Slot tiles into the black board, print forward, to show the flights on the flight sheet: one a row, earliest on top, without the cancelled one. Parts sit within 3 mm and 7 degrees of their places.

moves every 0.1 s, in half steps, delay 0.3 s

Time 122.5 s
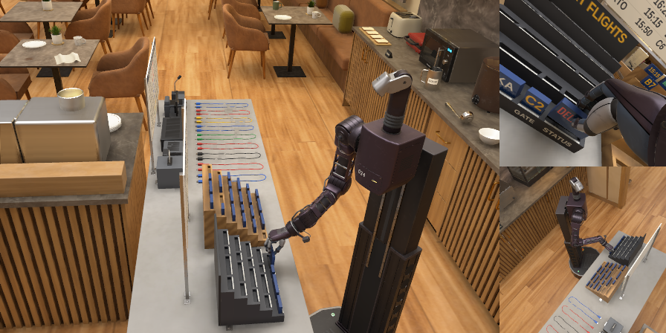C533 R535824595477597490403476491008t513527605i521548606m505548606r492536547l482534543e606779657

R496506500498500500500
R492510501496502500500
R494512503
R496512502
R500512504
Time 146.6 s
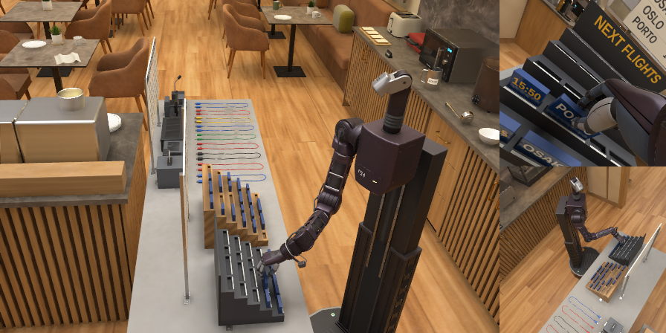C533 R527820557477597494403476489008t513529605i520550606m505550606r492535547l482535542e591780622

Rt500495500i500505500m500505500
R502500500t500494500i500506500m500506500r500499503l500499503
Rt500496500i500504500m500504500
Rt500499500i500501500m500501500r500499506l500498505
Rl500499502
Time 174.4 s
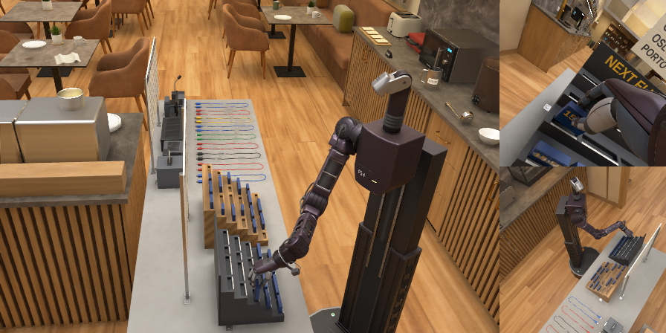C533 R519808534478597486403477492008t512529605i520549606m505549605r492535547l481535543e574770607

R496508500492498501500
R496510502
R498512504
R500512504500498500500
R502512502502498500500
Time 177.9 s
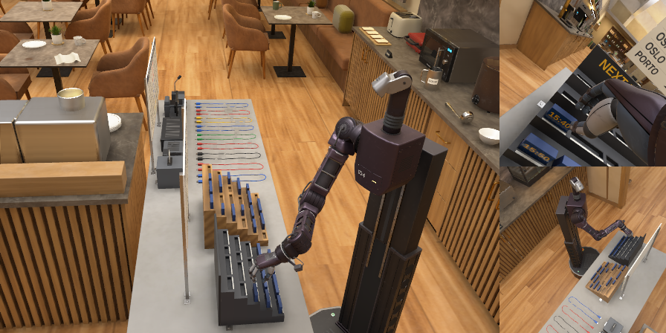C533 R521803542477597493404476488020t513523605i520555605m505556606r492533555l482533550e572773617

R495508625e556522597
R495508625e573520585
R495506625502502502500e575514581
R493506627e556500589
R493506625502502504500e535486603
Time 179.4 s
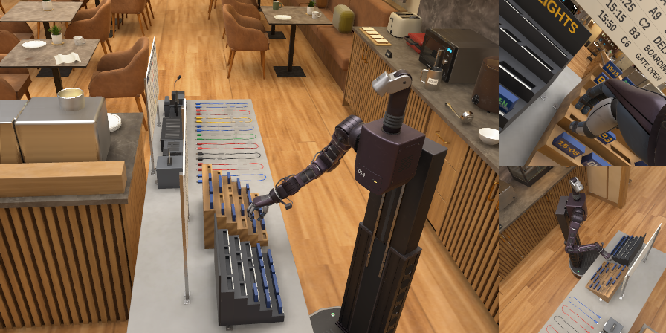C533 R517806632474596495404474489020t513523605i520555605m505556606r492533555l482533550e598762688

R493506623
R493508623
R487522620
R481536611
R484550580
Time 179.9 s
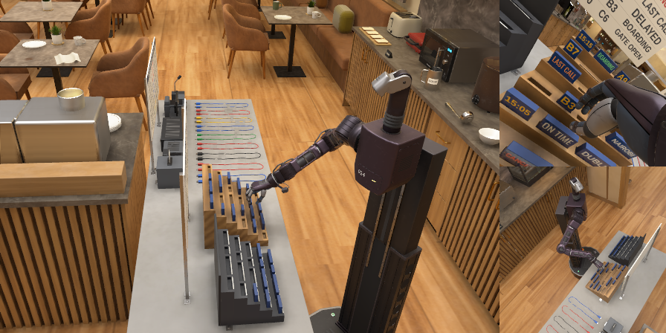C533 R515808662473596496405473489020t513523605i520555605m505556606r492533555l482533550e602746702

R491552545
R497548514
R500538502
R502524496
hold
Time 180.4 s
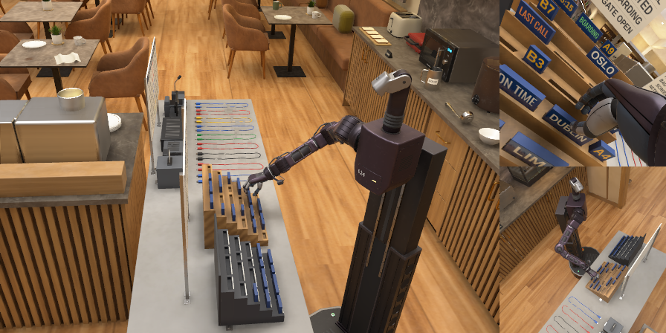C533 R512817683473596496405472489020t513523605i520555605m505556606r492533555l482533550e600746702

R500502498
hold
hold
hold
hold
R500498496
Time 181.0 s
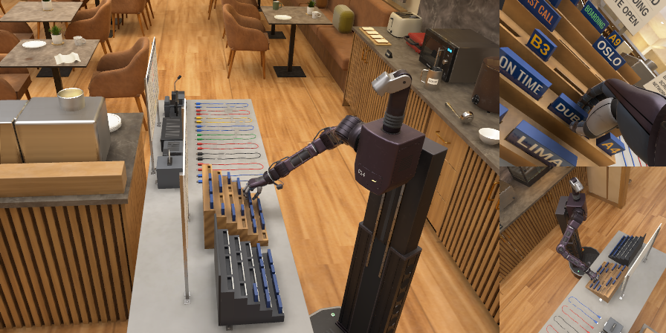C533 R512822683473596497404472489020t513523605i520555605m505556606r492533555l482533550e600749700

R498498496
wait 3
Rt500506500i500495500m500494500
hold
Rt500506500i500495500m500494500
Rt500506500i500495500m500494500
Rt500501499i500495500m500499499
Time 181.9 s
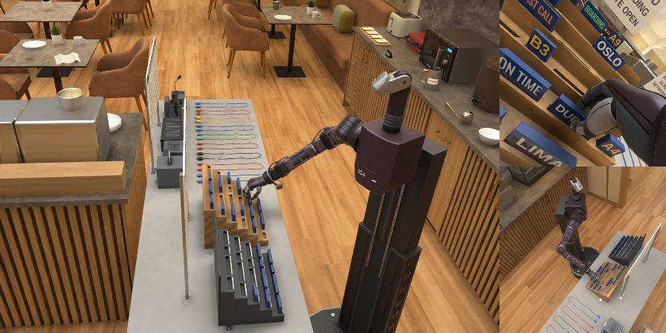C533 R512822683473596497404472489013t513526605i520552605m505551606r492533555l482533550e600748700

Rt500505498i500499499m500497498
Rt501510496i499498498m500496497r500501499l500500499
Rt501513496i499497498m500495498r500500497l501500498
R500496496t501511497
R500482496l501500498
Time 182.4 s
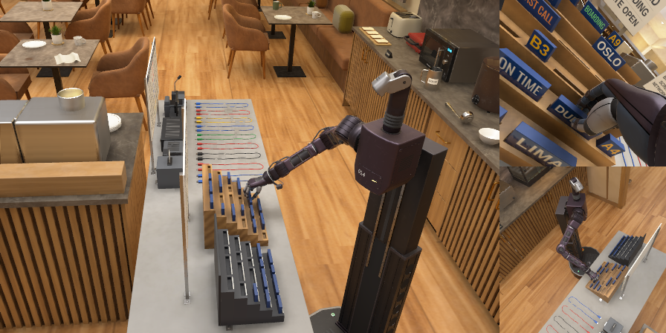C533 R512822683473596497404473489009t513528605i520550605m505549605r492534555l482533550e600748700

R502462496r500500498l500500498
R513444493r500500498l500500498
R526436479
R533438446r500500498l500500498
R527446411e518496502
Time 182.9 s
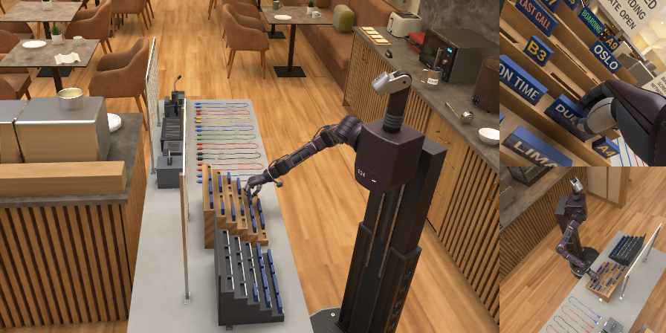C533 R512816682473596496404473489008t513529604i520550605m506550606r492533552l482533547e601744703

R516462386
R507480379498500498500r500501498l500501498
R501492379
R501494379
R501494379498500498500e467560453
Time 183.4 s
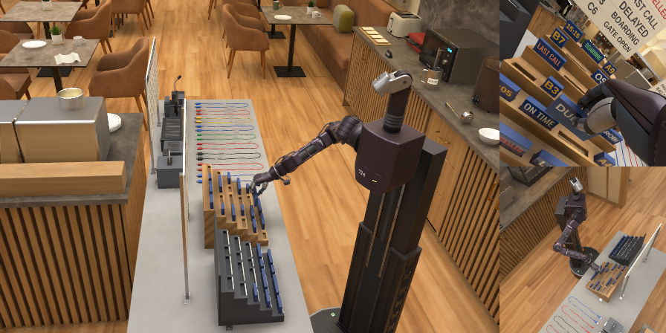C533 R518805663473596497404473489008t513529605i520550605m506550606r492534549l482533544e605746702

R503492377498498498500r499501499l500501499
R503492377496498498500
R503492377
R501492379498500498500
R501492379498500498500
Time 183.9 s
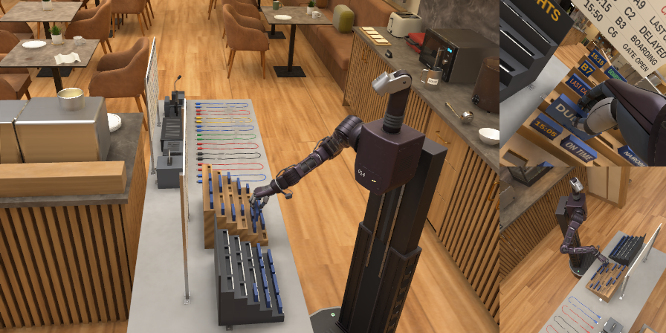C533 R518804635474596495404474489008t513529605i520550605m506550606r492535547l482535543e598761690

R503494379e468550407
R503494379498498498500
R503494379498498498500
R503492379496500496500
R503492379e490528382
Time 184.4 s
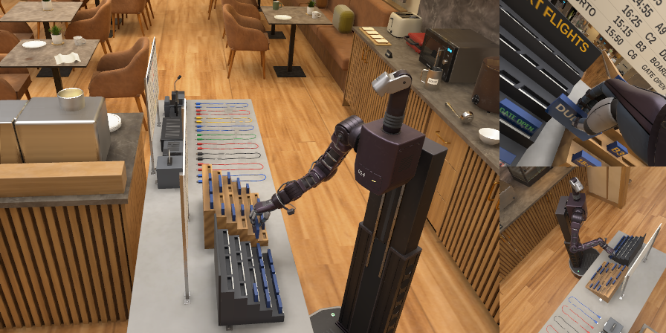C533 R519802606475597493404474490008t513529605i520550605m506550606r491535547l482535542e591774668

R504492381
R505492379498498498500
R504494381
R496506386
R487520395
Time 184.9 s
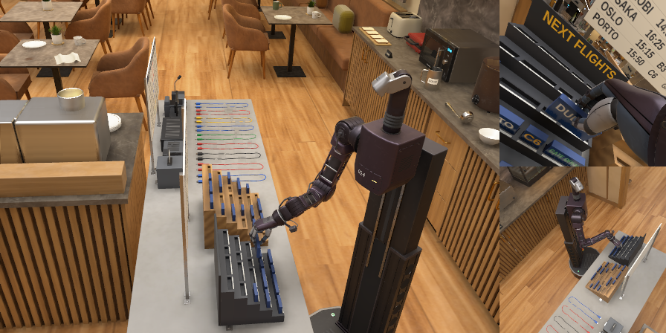C533 R519801578477597491403476490008t513529605i520550605m506550606r491535547l482535542e587780640

R483532419
R484536447
R492526477
hold
hold
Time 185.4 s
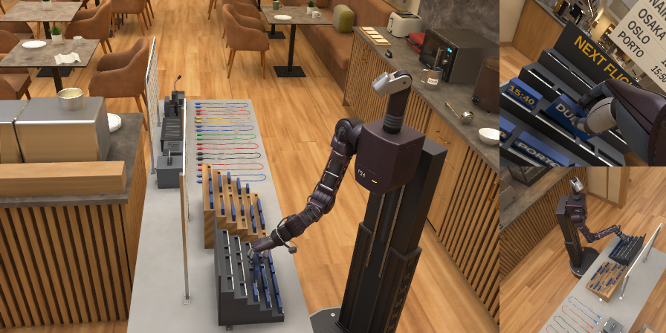C533 R517806556478597491403477490008t513529605i520550605m506549606r491535547l482535542e584778621

hold
R502500500
hold
R502502500
hold
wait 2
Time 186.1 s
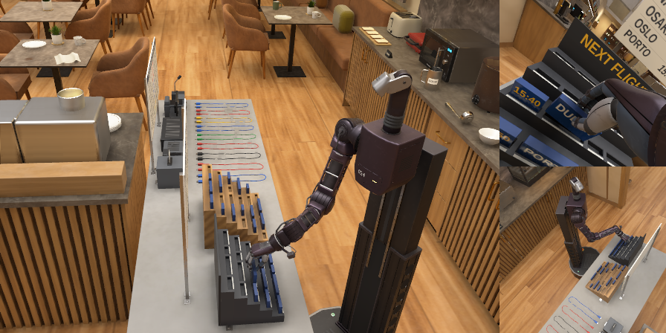C533 R516807555477597491403477490008t513529605i520550605m506549606r491535547l482535542e583778620

R500504500
R498508502502498502500
R498512504
R500512504
R500510504
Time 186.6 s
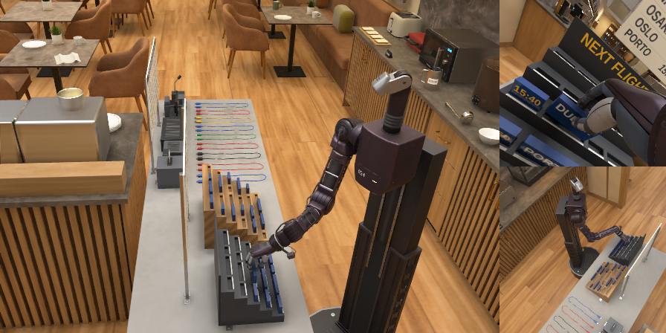C533 R516808555477597491403476490008t513529605i520550605m506549606r491535547l482535542e583778620

R500510502
R502514496508500501500
R503520492514500503500t501507498i499497499m499496498r500501500
R503514492t500502500i500499500m500499500
R502506496506500499500t500499500i500501500m500501500r500499500
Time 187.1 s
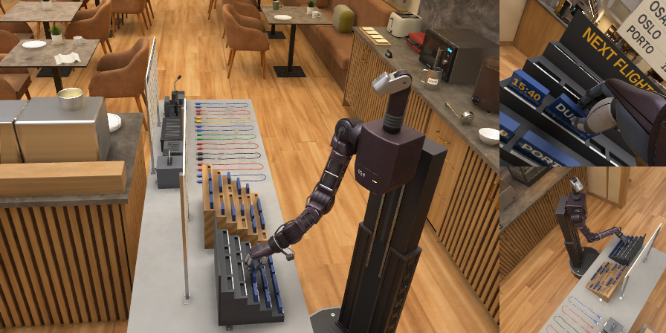C533 R515811556477597493404476489008t513529605i520550605m506550606r491535547l482535542e583778621

Rt500497500i500503500m500503500r500499500
Rt500495500i500505500m500505500
hold
Ri500502500m500504500r500500502l500499502
Ri500501500r500499505l500498505
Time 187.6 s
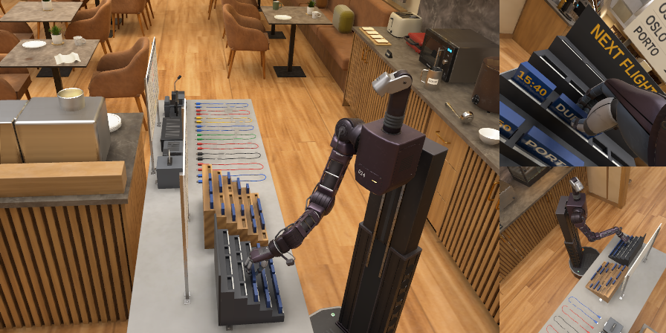C533 R515813555477597498404477487014t513526605i520553605m505552606r492535547l482535542e583777619

Rm500501500l500499503
Rl501498503
Rr500500502l501499502
Rl501499502
Rr500500502
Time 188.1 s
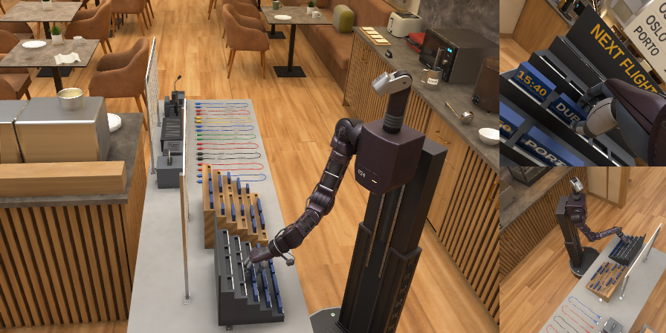C533 R515813555477597498404477487020t513523605i520555605m505556606r492534553l482532547e583777619

Rr500500502l500500501
R502488500l500500501
R502468500l500500501
R505450506r500500501l500500501e493500509
R508442517
R503444544
R490454577
R472462597
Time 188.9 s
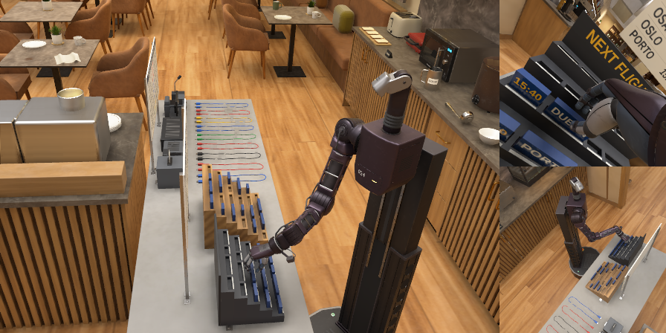C533 R516807556477597498404477487020t513523605i520555605m505556606r492534555l482532549e582777620

R457464603
R446464600500500502500e479496567
R444466596e486496558
R444466594498502504500
R444466596
